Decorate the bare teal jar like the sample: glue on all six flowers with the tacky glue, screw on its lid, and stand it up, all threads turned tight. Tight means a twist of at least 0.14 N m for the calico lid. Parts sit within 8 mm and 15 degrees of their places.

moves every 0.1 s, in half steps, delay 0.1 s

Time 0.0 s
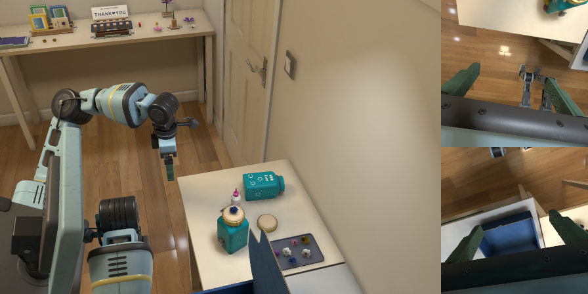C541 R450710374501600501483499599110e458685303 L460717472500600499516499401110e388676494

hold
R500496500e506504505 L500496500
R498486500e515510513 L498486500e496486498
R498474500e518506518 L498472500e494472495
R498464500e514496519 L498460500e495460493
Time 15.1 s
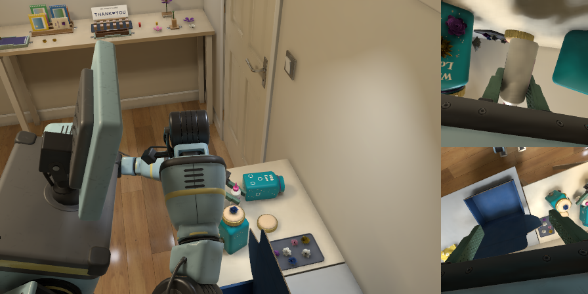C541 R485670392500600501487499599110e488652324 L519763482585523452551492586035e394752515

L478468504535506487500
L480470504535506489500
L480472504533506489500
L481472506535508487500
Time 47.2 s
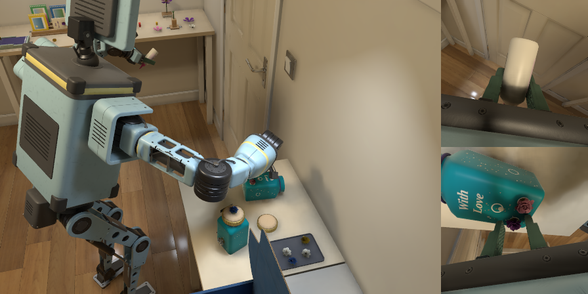C541 R529765513478594526424500435034e494697439 L417741682568558544554500416035e303723647

R527438462493500493500
R546444438491500491500
R557460421489500491500
R562476415489500491500
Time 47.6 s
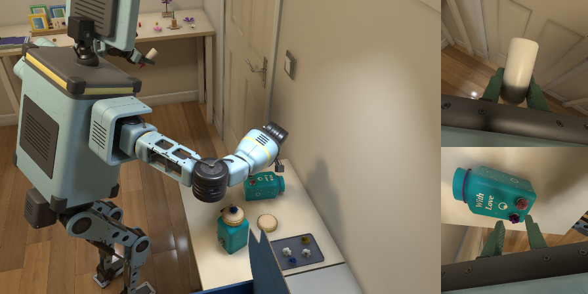C541 R536752503483596521424501435034e492695436 L417741682568558544554500416035e303723647

R564492413489500491500
R564504415489500491500
R562516415489500491500
R560526415491500491500
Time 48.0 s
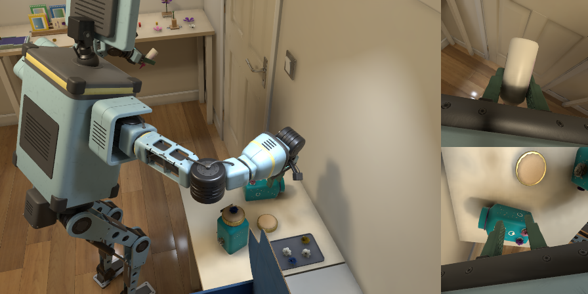C541 R552752482490599512423500436034e491694435 L417741682568558544554500416035e303723647

R560536419491500493500
R559544421491500493500
R555552427491500491500
R553560428491500491500
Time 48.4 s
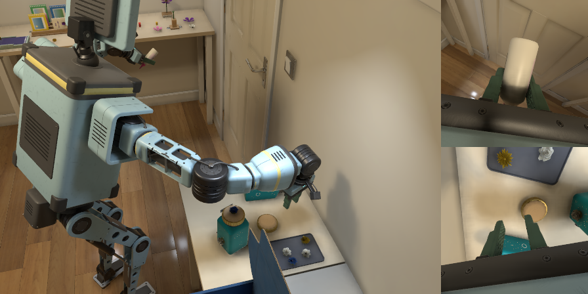C541 R563759466495600506423500436034e494697438 L417741682568558544554500416035e303723647

R550566432493500493500
R543566442493500493500
R525544466e514512525
R509516491
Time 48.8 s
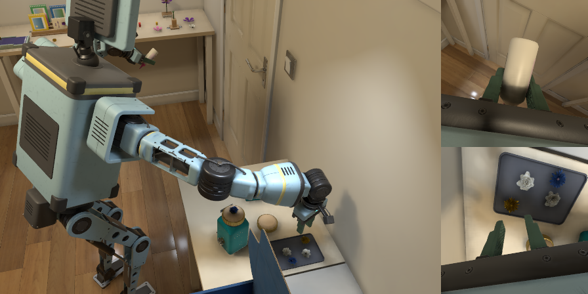C541 R573774452499600501423500436034e498702445 L417741682568559544554500416035e303723647

hold
hold
hold
hold
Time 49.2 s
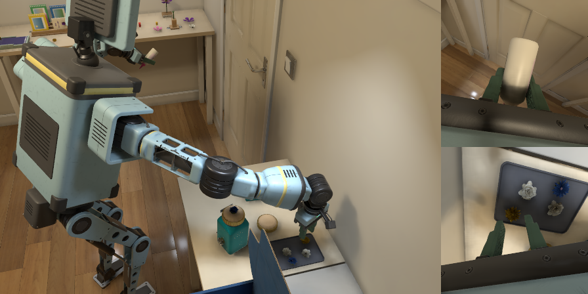C541 R573774452500600500423500436034e499701446 L417741682568558544554500416035e303723647

hold
R502500502
hold
hold
hold
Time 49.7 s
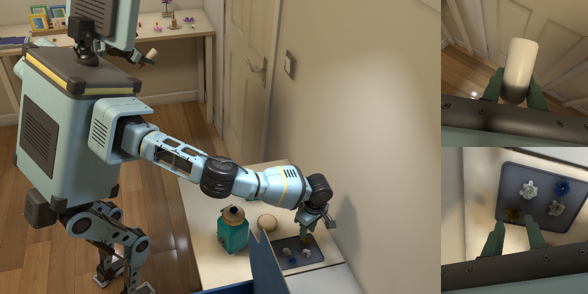C541 R573774453500600500423500436034e499702446 L417741682568558544554500416035e303723647

R500532502500500500510
R500560504
R500556504
R500534502
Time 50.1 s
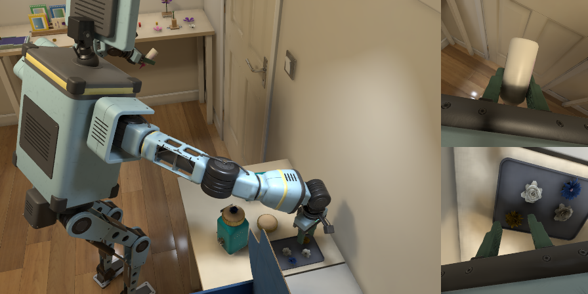C541 R574784453499600501423500436044e500705449 L417741682568558544554500416035e303723647

R500516500
hold
hold
hold
R500500500500500498482
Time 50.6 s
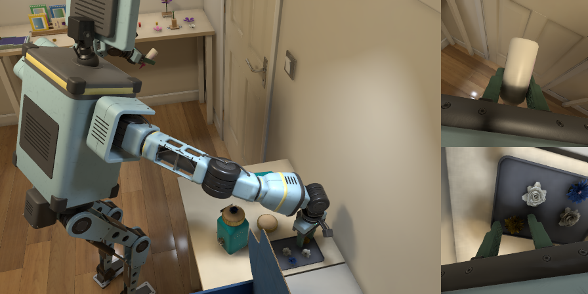C541 R573785453500600501423500436044e500706450 L417741682568558544554500416035e303723647

hold
hold
hold
R498484502500498502500
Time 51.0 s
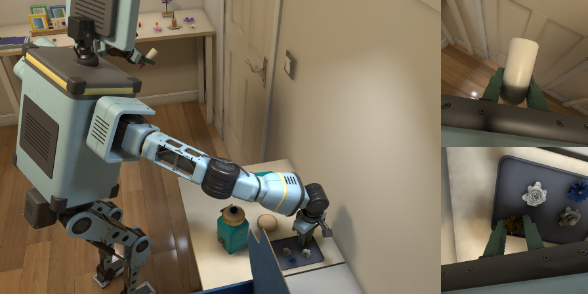C541 R573785453501600501423501436029e500706450 L417741682568558544554500416035e303723647

R498456504500496502500
R493430509500490500500
R484416521500482500500
R477412532500474500500
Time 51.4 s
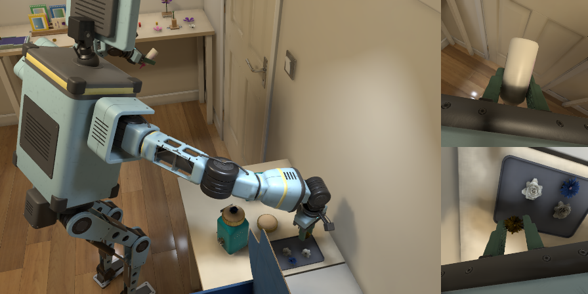C541 R572771456500600500429500430029e497700443 L417741682568558544554500416035e303723647

R472416542500470500500
R465424549500468500500
R459434557500466500500
R456446562502464502500
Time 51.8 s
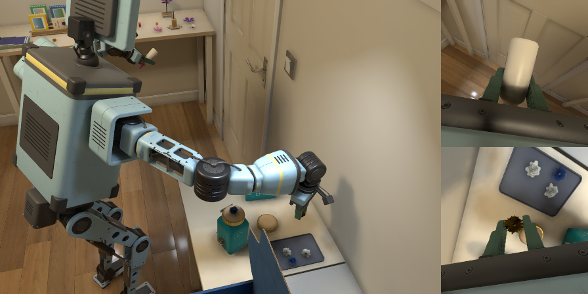C541 R564754466501600500448500415029e493695437 L417741682568558544554500416035e303723647

R452458568502464502500
R450470570500466500500
R449482572500466500500
R447494576500466502500
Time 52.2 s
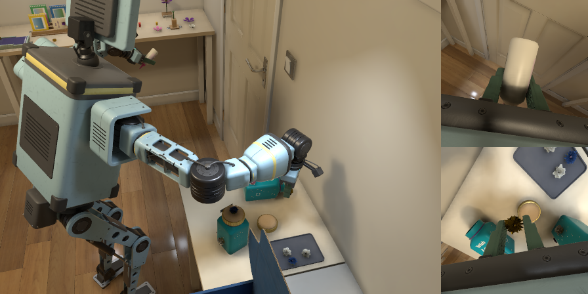C541 R554747480501600500470500405029e491694435 L417741682568558544554500416035e303723647

R447506578500466502500
R447516576502466502500
R447524574502466500500
R447532572500466500500
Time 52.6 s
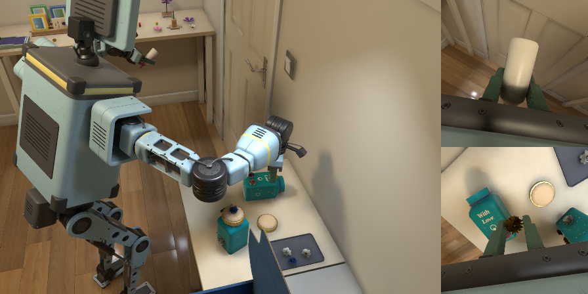C541 R541750498501600500499500400029e493695438 L417741682568558544554500416035e303723647

R450540570500464500500
R463534553502472502500
R484516525
R498502504500498500500
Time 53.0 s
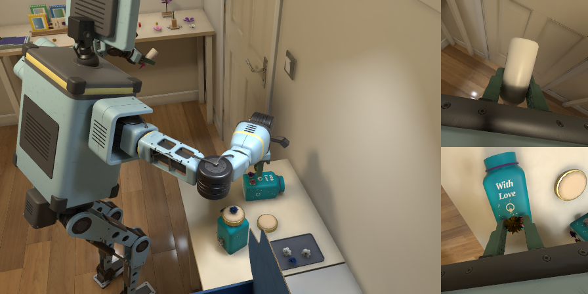C541 R534756509500600500518500402029e496698442 L417741683568558544554500416035e303723647

hold
hold
R500500500
R502504500
R510520501
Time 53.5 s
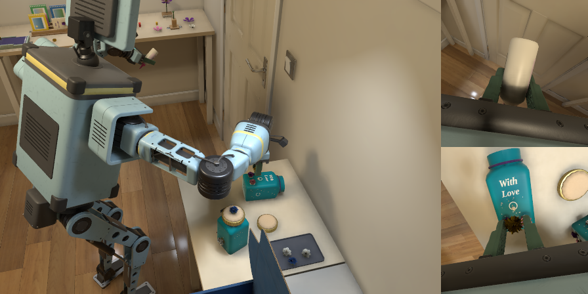C541 R534756509501600500518500402029e496698442 L417741683568558544554500416035e303723647

R516536501e507502511
R516538501
R514530503
R506524501
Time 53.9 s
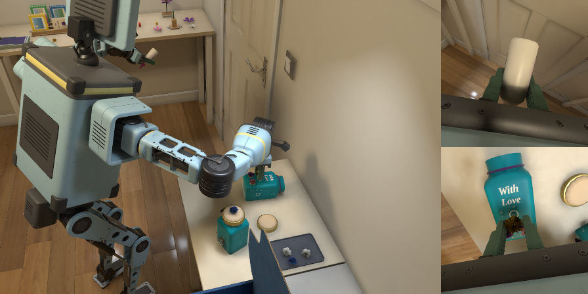C541 R537763510500600500518500402029e498699444 L417741683568558544554500416035e303723647

R502514498
R500506500
hold
hold
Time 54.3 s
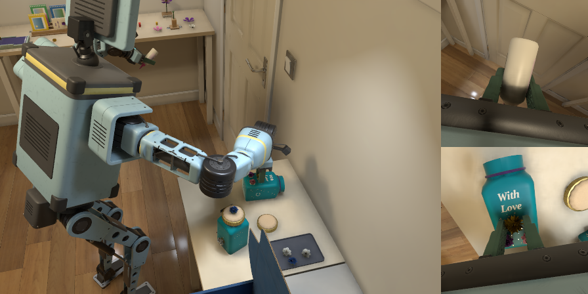C541 R537766510501600500518500402029e498699444 L417741682568558544554500416035e303723647

R500502500500500500511
hold
hold
hold
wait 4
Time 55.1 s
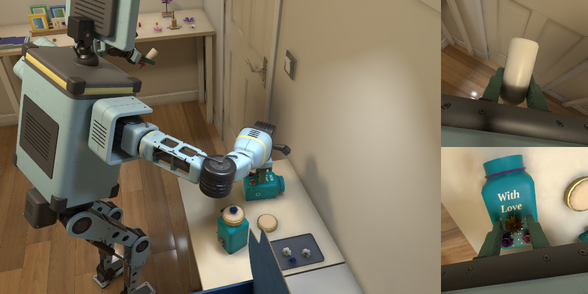C541 R537766510501600500518500402040e498699444 L417741682568558544554500416035e303723647

R500486500
R500464500
R500462500
R500480500
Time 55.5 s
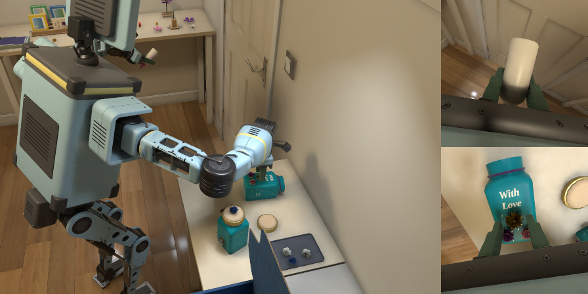C541 R537760510501600500518500402040e498698444 L417741682568558544554500416035e303723647

hold
hold
hold
R528500505502504500540
R551498509502506502540
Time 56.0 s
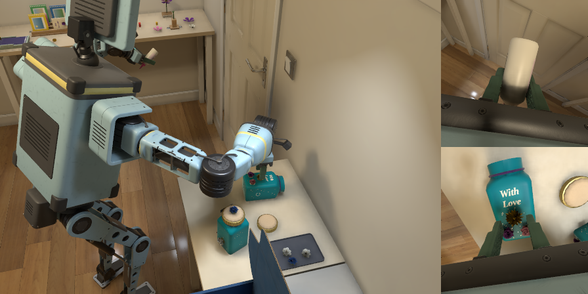C541 R538760510501600500518500402040e498698445 L417741682568558544554500416035e303723647

R538498505500504502540
R512500501500502500540
R500500500500500498536
hold
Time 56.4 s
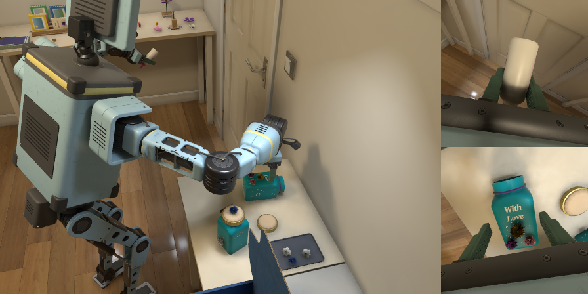C541 R544760511500600501515501401095e500699448 L417741683568558544554500416035e303723647

R500500500
hold
hold
hold
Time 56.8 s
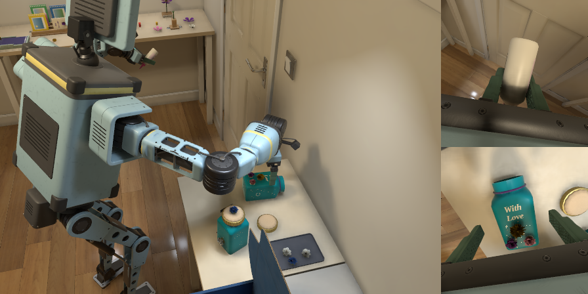C541 R544759511500600501515501401110e500699448 L417741682568558544554500416035e303723647

hold
R510514503
R520530504
R518542504
R512548501
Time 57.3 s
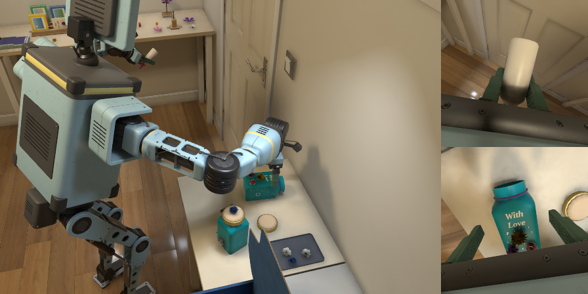C541 R547765511500600501515501401110e501701450 L417741682568558544554500416035e303723647

R506554501
R502554498
R498544500
R498532500
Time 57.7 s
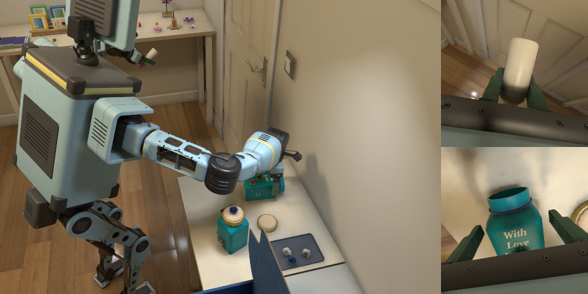C541 R548777512500600501515501401110e502704452 L417741682568558544554500416035e303723647

R500516500
hold
R500500500
hold
R500500500500500500460
R500500500500500502460
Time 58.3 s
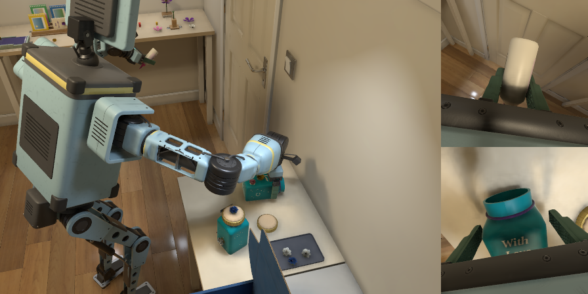C541 R548778511500600501515501401109e502705452 L417741682568558544554500416035e303723647

R500500500500500502460
R500500500500500500460
R500498500500500498490
R500500500500500500490e502492500
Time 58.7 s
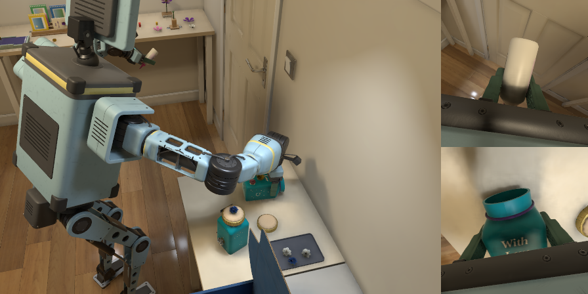C541 R548778511500600501515501401080e502705453 L417741682568558544554500416035e303723647

R500496500500500500490 L500494496500502500500
R500472500 L510466473500510502500
R498446502502500500500 L519434447498518504500
R489442511510498505500 L522424432497522506500
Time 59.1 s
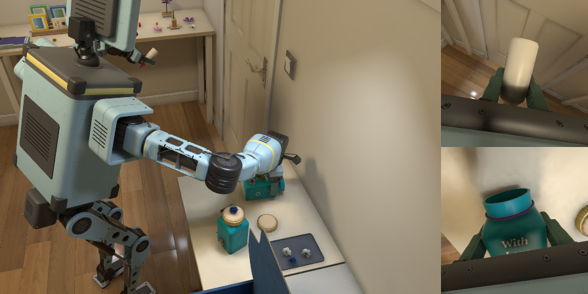C541 R548773512500600501515501401080e502702451 L419734677570560539548501412035e305722649

R474450524521496508500 L524426430497522506500
R463456535529496511500 L527430426497524506500
R454460544533496513500 L527434424498528504500
R445462549533496513500 L527438420498528504500
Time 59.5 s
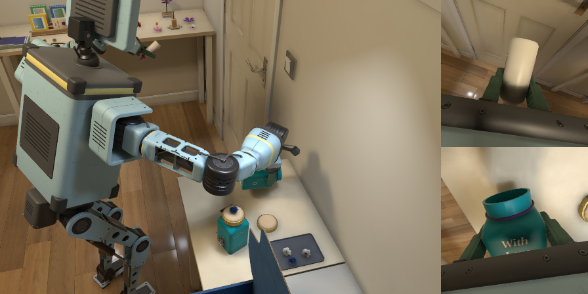C541 R542764517494598518517518403080e499700446 L423720663573563527533502406035e314719653

R439460551533496513500 L528442416498528504500
R435460554533496513500 L530448412498530502500
R433462558535496511500 L530454408498532502500
R428462562535496511500 L531460406496534502500
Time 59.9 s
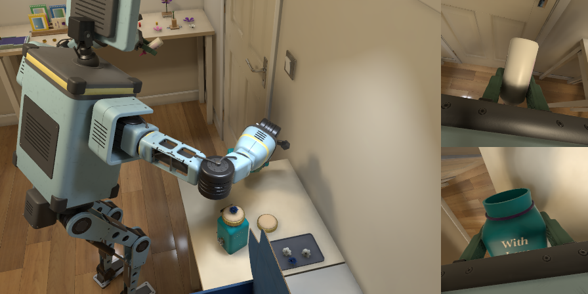C541 R526755531484588544517547413080e496698441 L430707641576565507508501400035e328716657

R426462564535496511500 L533466403496534500500e570486506
R424462565535496511500 L533472401498534500500e568488504
R422462565535496511500 L533478399498536498500
R420462565533496511500 L533486399496536496500
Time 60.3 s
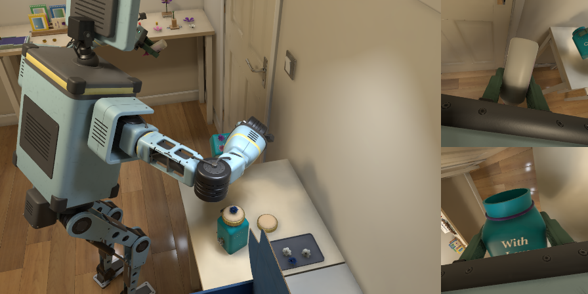C541 R510747545477572565515569429080e494697439 L436700619575565486482500402035e344714658

R420462567533498511500 L531490398496536496500
R420462567533498509500 L531494400499534494500
R420464567533498509500 L531500400499534494500
R418464567533498509500 L531502398497536492500
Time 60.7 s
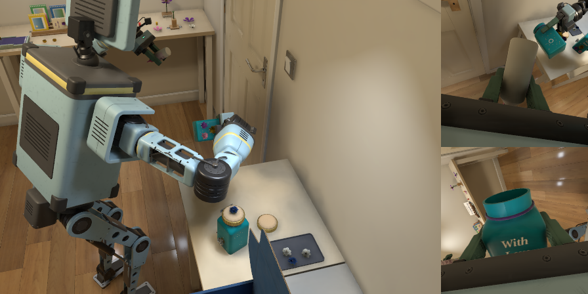C541 R495740558472555578512583446080e495699440 L442699600571563468459500409035e359716655

R420462565533498509500 L529502404497532492500
R420462565535498509500e521522538 L517502441496520496500
R420462565535498509500e524526544 L506500482
R418460565533498509500e527526557
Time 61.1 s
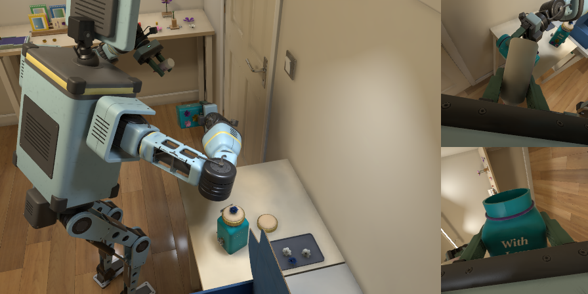C541 R478732572468532589507595469080e500704448 L447700583566559454443500418035e368718651

R418458565535498509500e532518571
R420456561535498507500e533510581
R429460556534498507500e527518583
R455476534520500506500e515514554 L498498500500500498500
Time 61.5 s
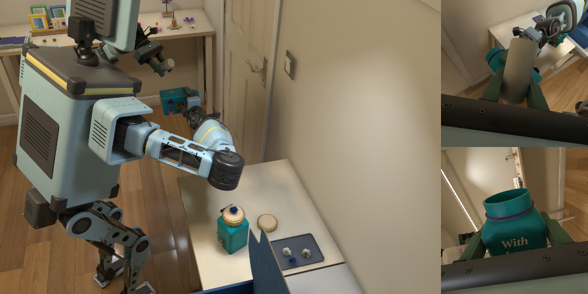C541 R459722587466503594501600497080e506707465 L447700584566559454443500418035e368718651

R483492511
R498496500502500500500
hold
R500500500
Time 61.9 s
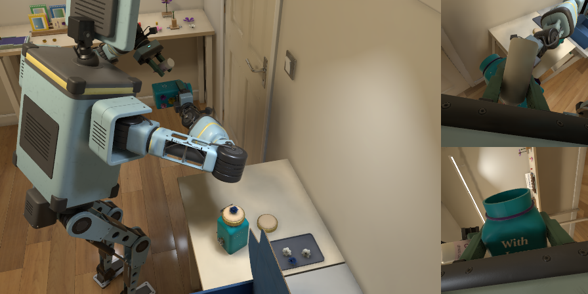C541 R457721588466499594500600501080e507708467 L446700583567558454443500418035e368718651

R500500500500500502500 L502502498
L516506481
L531512463
L540512453
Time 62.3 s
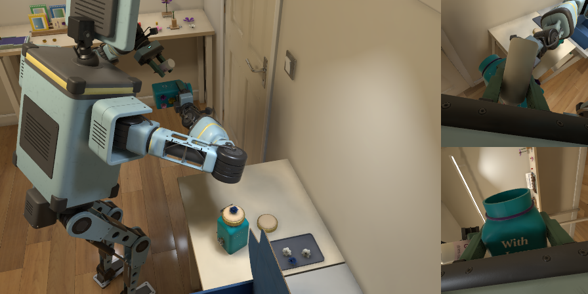C541 R457721588466499594500600501080e506708467 L449701581567558453443500418035e372719649

L540512453
L538512455
L534514459500500502500
L520516474
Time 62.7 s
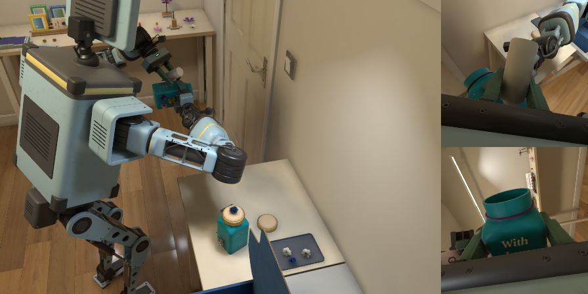C541 R457721588466499594500600500080e506708467 L457704571566559453443500418035e382719643

L507518491
L500516500
L498510502
hold
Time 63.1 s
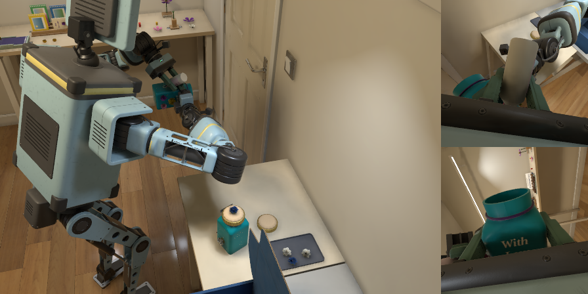C541 R457722588466499594499600500080e506709467 L459706568566558453442500418035e382720642

hold
L493480505
L485454511
L470432521
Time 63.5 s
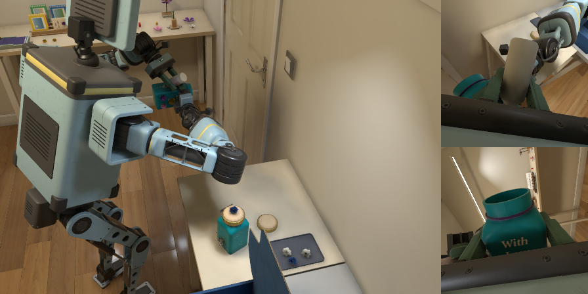C541 R457721588466499594500600501080e506708467 L458703569566559453443500418035e383717643

R500502500503500494500 L457428530
R500502500514500461500 L451426532
R498502500527500424500 L459434534500502500500
R498500500535500407500e507470511 L507480537500510500500
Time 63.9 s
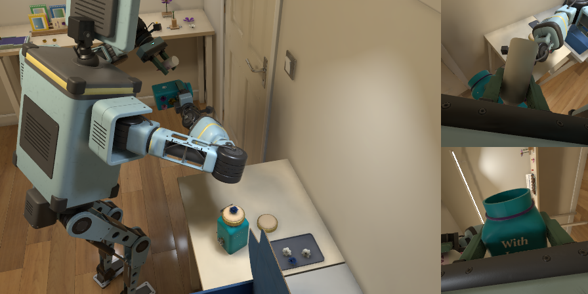C541 R457721588466500594521597508080e507706468 L449688575566559454443500418035e379708648

R500500500537500405500 L559528539500518500500
R502500502537500407500 L585550542500522500500
R500500500535498407500e505476512 L587552542500524500500
R498498500535498405500 L583550540498524500500
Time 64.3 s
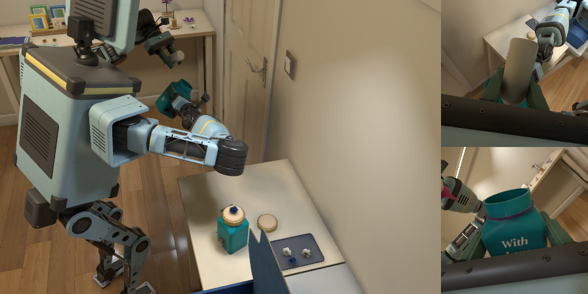C541 R457722588466499594579554529080e508701470 L462693584559559445432500427035e382714645

R498498500537500405500 L575546539498520500500
R498498500537500405500e503476510 L546528524500512498500
R498500500535500405500
R498498500537500405500
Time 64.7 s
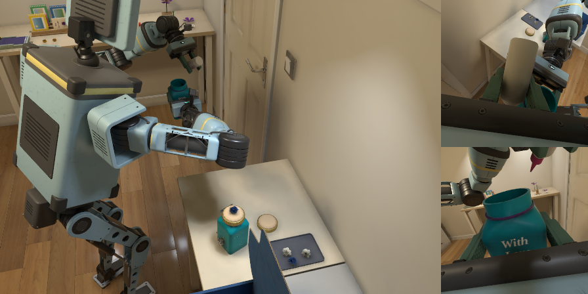C541 R457721588466499594592479533080e509696472 L475700591552559438423500436035e386715641

R498500498537498403500e503476510 L498502500
R500498500535498403500
R500500500535500403500
R498500500537500405500
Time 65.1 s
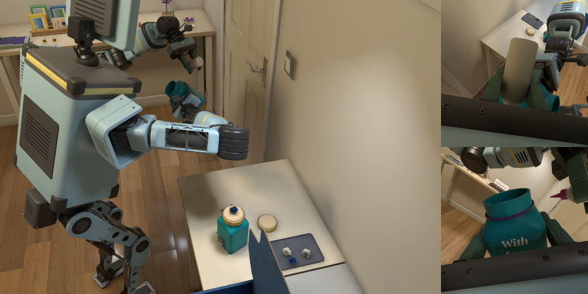C541 R457722588465500594542411515080e509691474 L475701591552559438424500436035e386716641

R498500500534500411500e500500504
R500498500521500444500
R500500500506500480500
hold
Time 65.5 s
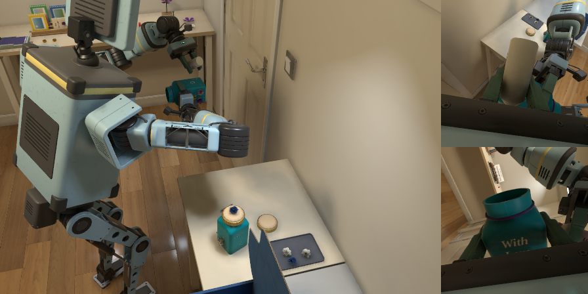C541 R457722588465500594501400500080e509691475 L475701590552559438424500436035e386716641

R500498500
R500498500502500498500 L500500496
L510504479
L522510460
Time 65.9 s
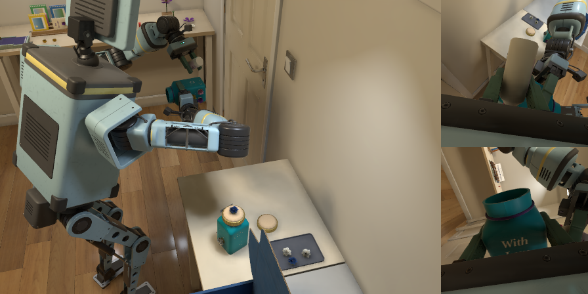C541 R456722588465500594500400500080e509691475 L475701589552559438424500436035e387716641

L527512450
L527512450
L524512452
L522512456
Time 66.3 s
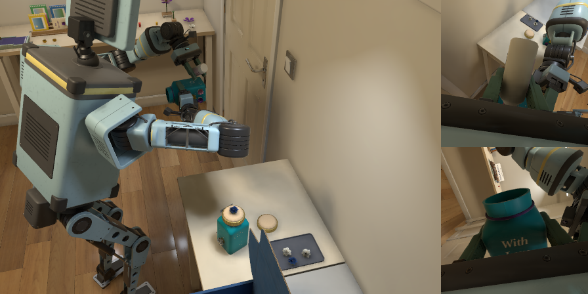C541 R457722588465500594501400500080e509691475 L480704579552559438423500436035e393716635

L512516473
L505518492
L500514500
L498508500
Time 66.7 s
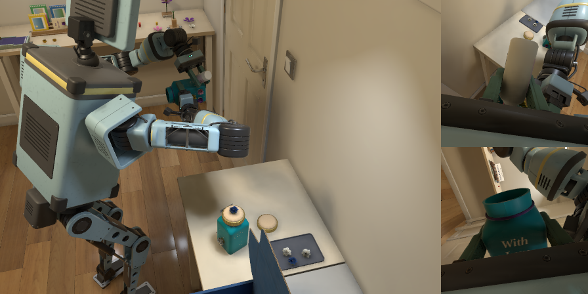C541 R457722588465500594501400500080e509691475 L483707574552559438424500436035e394718633

L498506500
L500502500
hold
hold
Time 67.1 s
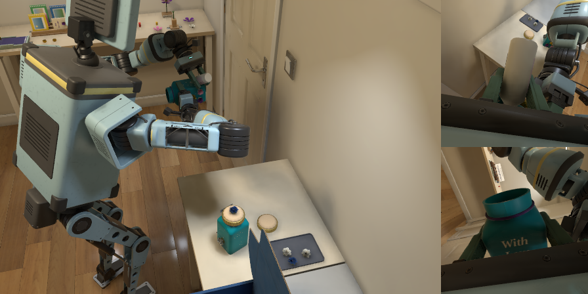C541 R457722588465500594501400500080e509691475 L483708574552559438424500436035e394718633

L500482500
L500468500
L500474500
hold
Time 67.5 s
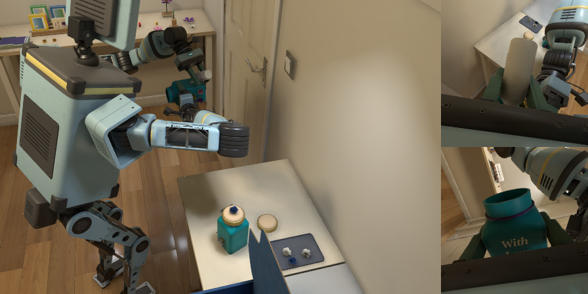C541 R457722588465499594501400500080e509691475 L483703574552559438423500436035e395716633

L500498500
hold
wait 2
B500499498
B500498493
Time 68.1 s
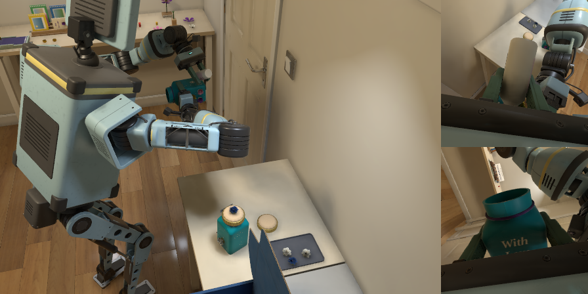C541 R457722588466500594501400500080e509691474 L483703574552559438423500436035e395716633

B500496485
B500493477
B500491470
B500489463
